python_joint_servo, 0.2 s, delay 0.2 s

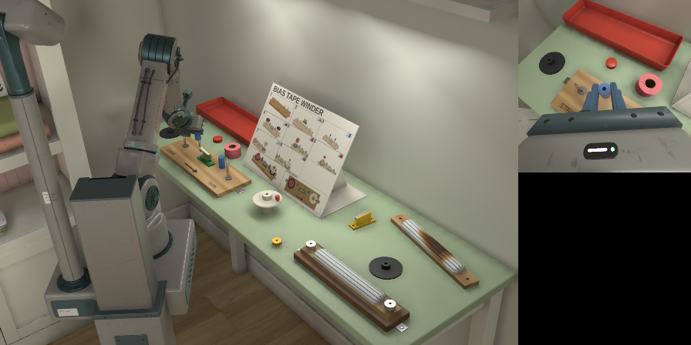R joints 20 37 18 113 -132 23 -46, 671 -96 103, 68 -22 -70, -30 -95 1, 21. Torso joints 581. Base. Camera -1304 -386 1141, 85 4 -53, 0 -100 -6
arm.servo_j([0.356, 0.647, 0.319, 1.978, -2.310, 0.395, -0.794])
arm.gripper.move(0.021)
torso.move(0.581)
base.move(0.000, 0.000, 0.000)

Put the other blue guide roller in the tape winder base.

arm.servo_j([0.387, 0.748, 0.352, 1.965, -2.392, 0.447, -0.744])
arm.gripper.move(0.011)
torso.move(0.580)
base.move(0.000, 0.000, -0.001)
